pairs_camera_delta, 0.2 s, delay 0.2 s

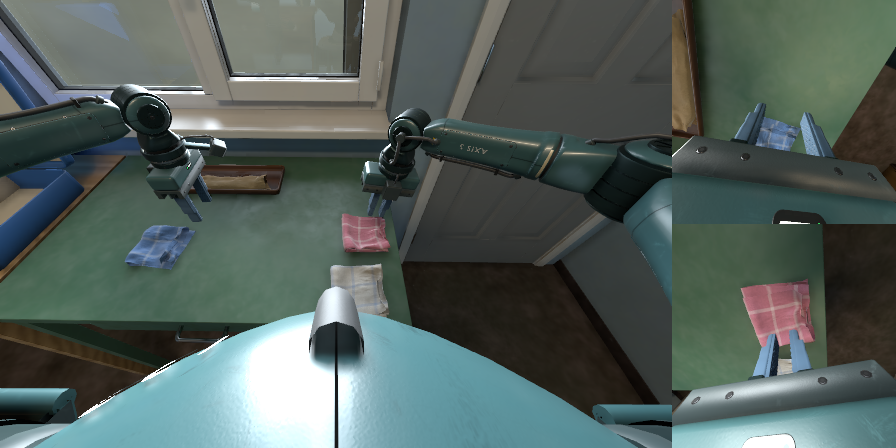R 98 -33 580, -16 64 75, 99 10 12, 17. L -298 -39 526, 0 65 76, 1 76 -65, 50. Base. Head 0 50. Camera 1268, 0 -65 -76

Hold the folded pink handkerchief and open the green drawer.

R: position x=-8 y=+0 z=+0 rotation rx=+0.2 ry=+0.8 rz=-0.4 | L: position x=+0 y=+0 z=+0 | base forward=+0 left=+0 turn_left=+0.0
